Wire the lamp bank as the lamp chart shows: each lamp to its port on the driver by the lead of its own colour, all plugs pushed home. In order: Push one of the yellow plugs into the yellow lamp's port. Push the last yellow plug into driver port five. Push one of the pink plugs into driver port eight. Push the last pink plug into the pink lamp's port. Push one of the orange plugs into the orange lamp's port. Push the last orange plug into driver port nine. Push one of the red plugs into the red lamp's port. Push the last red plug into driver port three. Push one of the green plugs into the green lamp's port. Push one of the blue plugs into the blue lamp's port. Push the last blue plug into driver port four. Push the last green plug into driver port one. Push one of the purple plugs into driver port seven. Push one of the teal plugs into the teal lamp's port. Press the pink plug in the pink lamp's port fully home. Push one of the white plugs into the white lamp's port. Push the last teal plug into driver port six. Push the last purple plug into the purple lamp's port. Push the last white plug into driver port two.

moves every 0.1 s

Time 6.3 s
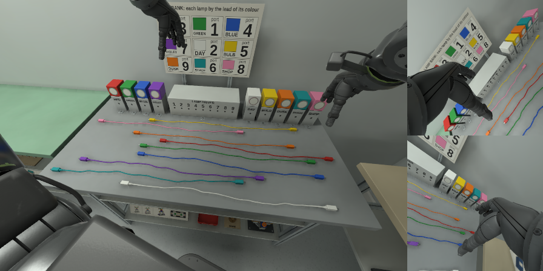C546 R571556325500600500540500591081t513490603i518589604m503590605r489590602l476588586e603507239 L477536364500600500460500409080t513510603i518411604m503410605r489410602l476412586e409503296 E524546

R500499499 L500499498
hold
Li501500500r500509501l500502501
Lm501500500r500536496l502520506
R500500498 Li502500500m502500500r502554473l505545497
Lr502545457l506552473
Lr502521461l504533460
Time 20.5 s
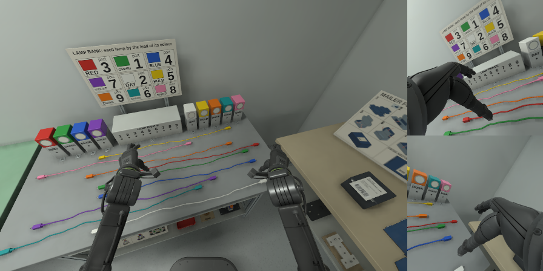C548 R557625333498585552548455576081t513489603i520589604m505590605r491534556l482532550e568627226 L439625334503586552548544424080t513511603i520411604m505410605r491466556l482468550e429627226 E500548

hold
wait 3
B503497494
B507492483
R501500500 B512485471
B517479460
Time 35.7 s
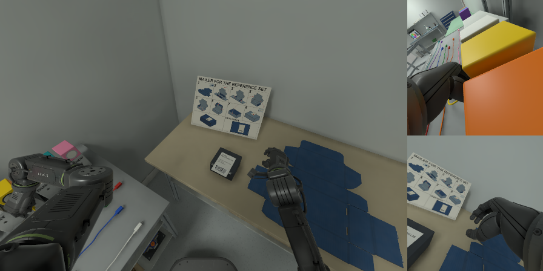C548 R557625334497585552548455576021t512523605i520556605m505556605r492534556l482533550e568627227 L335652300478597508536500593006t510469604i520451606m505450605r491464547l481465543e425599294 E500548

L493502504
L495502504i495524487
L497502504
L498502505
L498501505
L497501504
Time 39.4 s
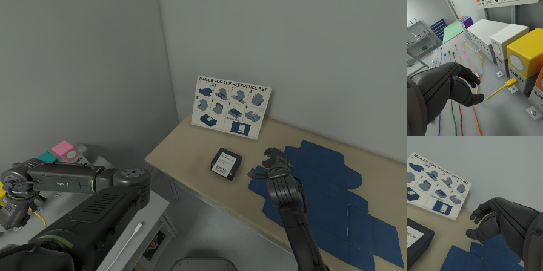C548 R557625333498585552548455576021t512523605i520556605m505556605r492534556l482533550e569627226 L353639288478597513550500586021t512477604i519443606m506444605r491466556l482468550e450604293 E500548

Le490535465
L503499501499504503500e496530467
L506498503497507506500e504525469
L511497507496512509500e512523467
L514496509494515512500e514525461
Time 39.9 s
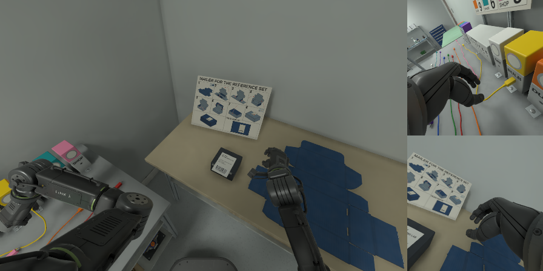C548 R557625333498585552548455576021t512523605i520556605m505556605r492534556l482533550e569627226 L355639290473596511556506583021t512477604i519443606m506444605r491466556l482468550e450616280 E500548

L516495510493517513500e513526454
L517495511493517514500e509525450
L517495513493518514500e504522448
L518495515494519514500e499519447
L519495517495520514500e493517447
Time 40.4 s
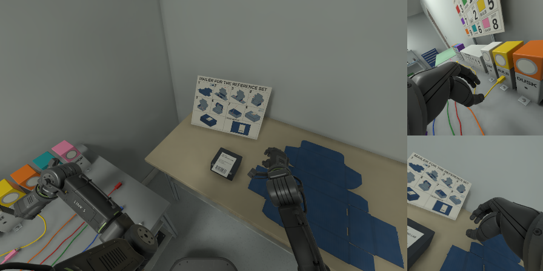C548 R557625333498585552548455576021t512523605i520556605m505556605r492534556l482533550e569627226 L361636295458590510571526566021t512477604i519443606m506444605r491466556l482468550e453625260 E500548

L520495519496520514500e487514448
L520496522497520514500e482510451
L521495524497521513500e477507456
L522495526498522512500e481504463
L524495528499522511500e488502471
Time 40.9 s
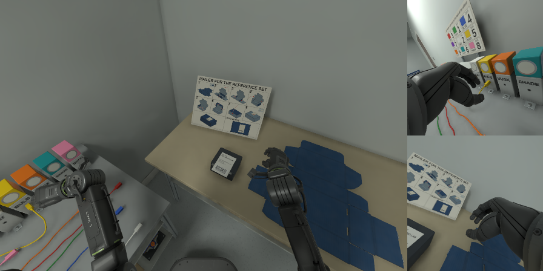C548 R557625333498585552548455576021t512523605i520556605m505556605r492534556l482533550e569627226 L369634305445581519580544542021t512477604i519443606m506444605r491466556l482468550e446630241 E500548

L525495529500523510500
L527494529500523510500
L529493529500524508500e489500480
L531493529501524507500e487500482
L532493528501525505500e486499484
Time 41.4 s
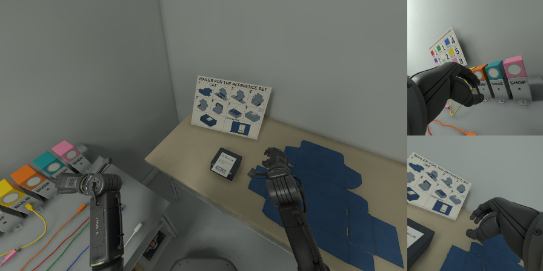C548 R557625334498585552548455576021t512523605i520556605m505556605r492534556l482533550e568627226 L380632317444574537582555515021t512477604i519443606m506444605r491466556l482468550e443630233 E500548

L534493527500525504500e482498485
L536492526499525502500e470496486
L538493524499525501500e460494488
L540493521498525501500e463493490
L541494518497525500500e471494492
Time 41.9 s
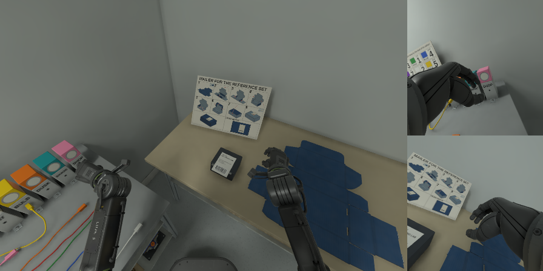C548 R557625334498585552548455576021t512523605i520556605m505556605r492534556l482533550e569627226 L396630329457573553580558485021t512477604i519443606m506444605r491466556l482468550e432628227 E500548

L543493515496525500500e483496493
L544493511496525499500e491497493
L546492507495525499500e491497493
L547492504494525498500e488496495
L548492501493524498500e485496498
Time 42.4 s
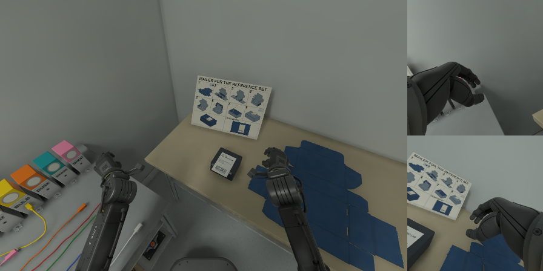C548 R557625334498585552548455576021t512523605i520556605m505556605r492534556l482533550e568627226 L415628333478578559571554455021t512477604i519443606m506444605r491466556l482468550e427627225 E500548

L548492500493524498500e483495501
L547492499493523499500e483495504
L546493499493523498500e483496508
L539494499494520499500e486497509
L531495499495516499500e489498509
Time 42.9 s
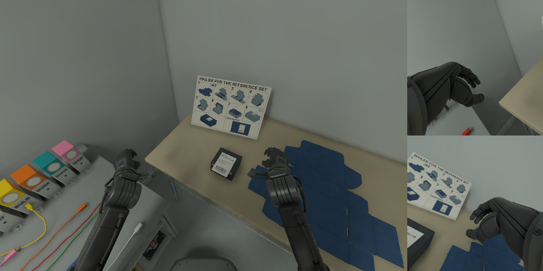C548 R557625334498585552548455576021t512523605i520556605m505556605r492534556l482533550e569627226 L435626333498584554553547430021t512477604i519443606m506444605r491466556l482468550e421625226 E500548

L519495500e493498507
Le496499504
hold
L500499499
hold
hold
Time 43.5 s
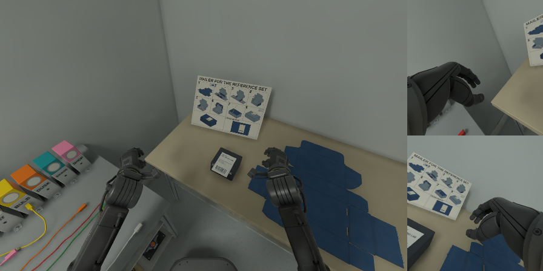C548 R557625334498585552548455576021t512523605i520556605m505556605r492534556l482533550e569627226 L440625333503585552548545424021t512477604i519443606m506444605r491466556l482468550e419625228 E500548

hold
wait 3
B499501503
B496504511
L499499499 B490510524
B485515538
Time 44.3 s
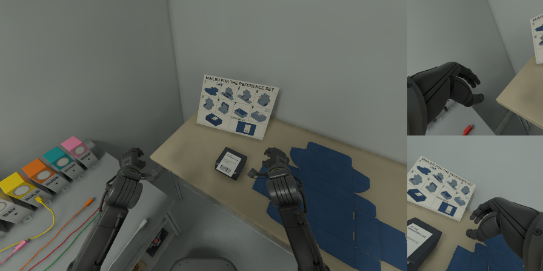C548 R556625333497586552548456576021t512523605i520556605m505556605r492534556l482533550e568627225 L439625333502585552547545424021t512477604i519443606m506444605r491466556l482468550e419625229 E500548

B480520551
B475523561
B472526568
B470528573
B469529576
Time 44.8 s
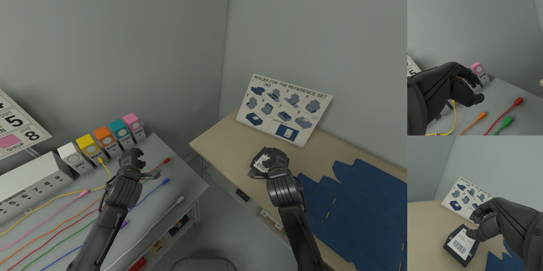C548 R557625333498585552548455576021t512523605i520556605m505556605r492534556l482533550e571627225 L440625333503585552548545424021t512477604i519443606m506444605r491466556l482468550e421625231 E500548

B469528576
B470527572
B473525566
B477522558
B481518548
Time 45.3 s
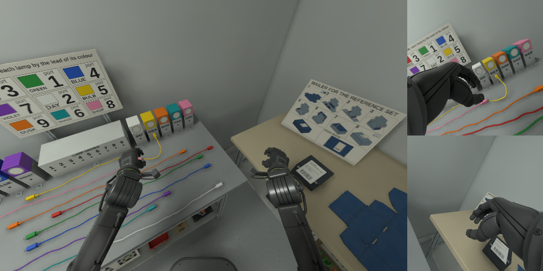C548 R557625334498585552548455576021t512523605i520556605m505556605r492534556l482533550e571627226 L440625333503585552548545424021t512477604i519443606m506444605r491466556l482468550e421625231 E500548

B486514536
B491509523
B496504510
B499505509
B499511519
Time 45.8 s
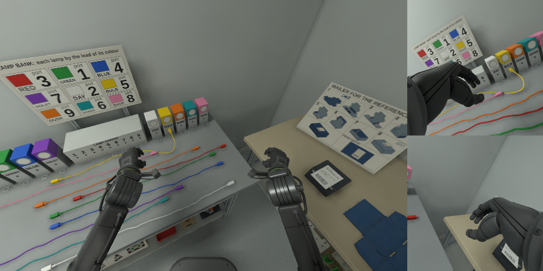C548 R557625334497585552548455576021t512523605i520556605m505556605r492534556l482533550e568627226 L439625333502585552547545424021t512477604i519443606m506444605r491466556l482468550e419625229 E500548

B496519534
B494526546
B493532557
B492536566
B491539572
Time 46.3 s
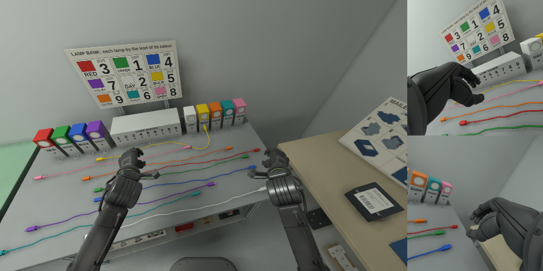C548 R557625333498585552548455576021t512523605i520556605m505556605r492534556l482533550e571627224 L440625333503585552548545424021t512477604i519443606m506444605r491466556l482468550e422625230 E500548

B490541575
B490542576
B490541574
B491538570
B492534562
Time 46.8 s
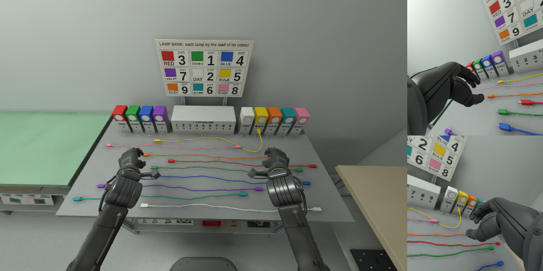C548 R557625333498585552548455576021t512523605i520556605m505556605r492534556l482533550e572627224 L440625333503585552548545424021t512477604i519443606m506444605r491466556l482468550e422625230 E500548

B494529553
B495523542
B497516529
B498508515
B500504508
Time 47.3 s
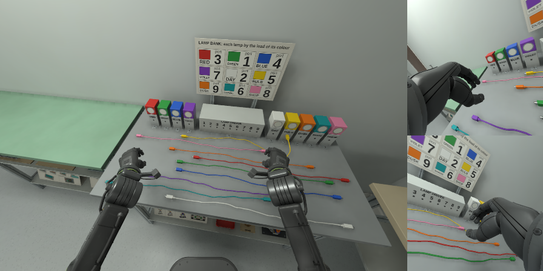C548 R558625334498585552548455576021t512523605i520556605m505556605r492534556l482533550e570627226 L440625333503585552548545424021t512477604i519443606m506444605r491466556l482468550e420625229 E500548

B503507513
B507514527
B509522541
B511529553
B513535563
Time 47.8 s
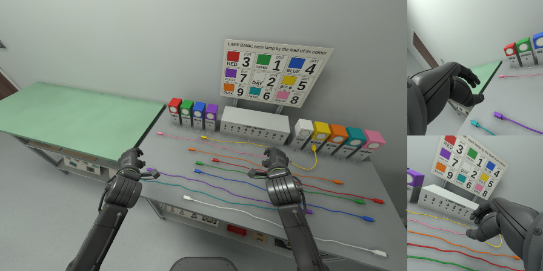C548 R556625334498585552548455576021t512523605i520556605m505556605r492534556l482533550e570627224 L439625333502585552548545424021t512477604i519443606m506444605r491466556l482468550e420625229 E500548

B515539570
B515541574
B515541576
B515540575
B514538571
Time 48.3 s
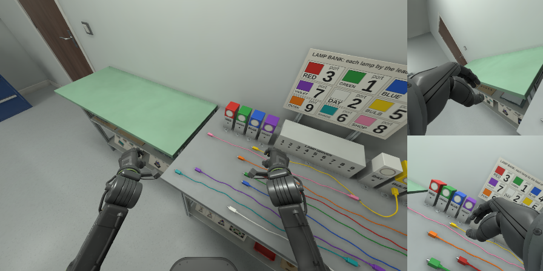C548 R557625333498585552548455576021t512523605i520556605m505556605r492534556l482533550e571627223 L440625333503585552548545424021t512477604i519443606m506444605r491466556l482468550e421625229 E500548

B513535564
B511530554
B509523542
B506515529
B503508516
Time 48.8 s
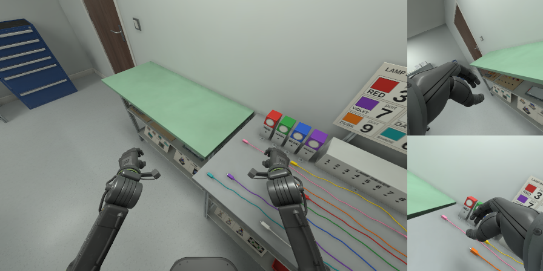C548 R558625333498585552548455576021t512523605i520556605m505556605r492534556l482533550e570627225 L440625333503585552548545424021t512477604i519443606m506444605r491466556l482468550e421625228 E500548

hold
hold
hold
hold
hold
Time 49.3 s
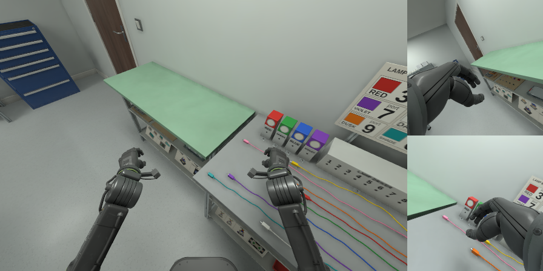C548 R557625334498585552548455576021t512523605i520556605m505556605r492534556l482533550e568627226 L440625333503585552548545424021t512477604i519443606m506444605r491466556l482468550e419625228 E500548

hold
hold
R503500499
R512503501498500501500
R524508504495500503500
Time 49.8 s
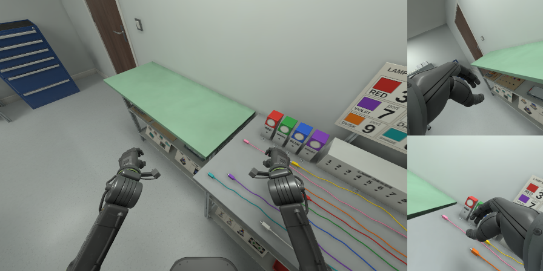C548 R559626334497586551548456576021t512523605i520556605m505556605r492534556l482533550e569627226 L440625333503585552548545424021t512477604i519443606m506444605r491466556l482468550e419625228 E500548

R540513507491500505500
R552517509489500506500
R560518510487501506500
R563519511487501507500
R564519511486501507500e543479516
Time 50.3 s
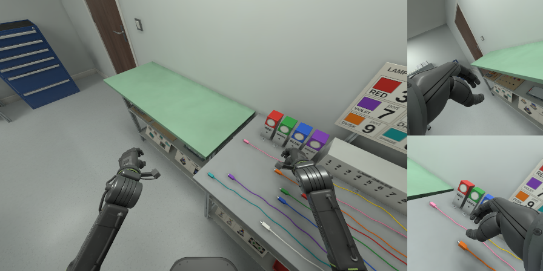C548 R580634338489593536551474582021t512523605i520556605m505556605r492534556l482533550e583622231 L440625333503585552548545424021t512477604i519443606m506444605r491466556l482468550e419625228 E500548

R564519511487501507500e542477517
R564519510487501507500e538476519
R562519510487501507500
R556523509488501506500
R546526507490501505500
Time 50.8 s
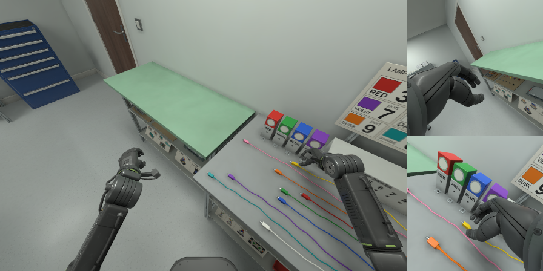C548 R605643342480596518553495584021t512523605i520556605m505556605r492534556l482533550e598613238 L440625333503585552547545424021t512477604i519443606m506444605r491466556l482468550e419625228 E500548

R531526504
R517522502497500501500
R506516500
R501510499
R499505499
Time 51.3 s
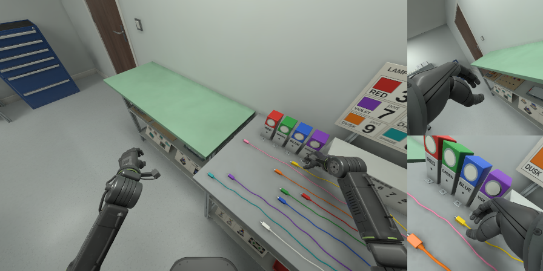C548 R611651343478596514553500585021t512523605i520556605m505556605r492534556l482533550e600611242 L440625333502585552548545424021t512477604i519443606m506444605r491466556l482468550e419625228 E500548

hold
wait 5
R498498499
hold
hold
hold
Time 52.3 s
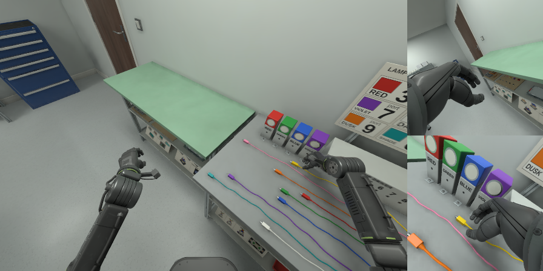C548 R611651343478597514554500584021t512523605i520556605m505556605r492534556l482533550e599612242 L440625333502585552548545424021t512477604i519443606m506444605r491466556l482468550e419625228 E500548

R497506506499504500500
R495513513499508500500
R493521520499511500500
R492525521500512500500
R494524516500509499500
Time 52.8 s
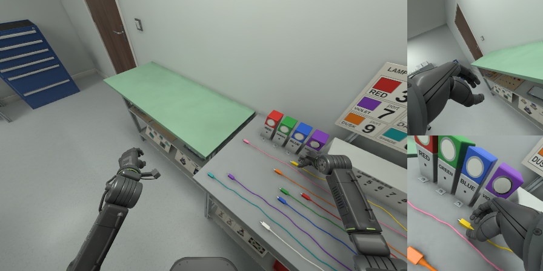C548 R609657348479597515562501579021t512523605i520556605m505556605r492534556l482533550e594615248 L440625333502585552548545424021t512477604i519443606m506444605r491466556l482468550e419625228 E500548

R496521509
R498513503
hold
hold
hold
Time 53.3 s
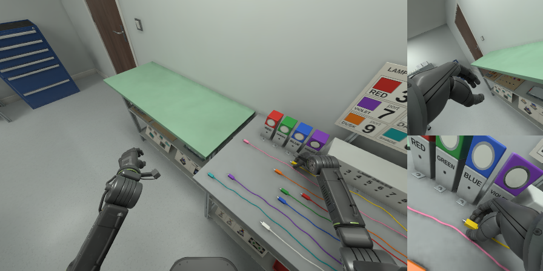C548 R609663351481597516565500576021t512523605i520556605m505556605r492534556l482533550e590617251 L440625333502585552548545424021t512477604i519443606m506444605r491466556l482468550e419625228 E500548

hold
Rt500506500i500495500m500495500
hold
Ri500494500
Rt500505500i500494500m500496501
Rt500501500i500494500m500496501
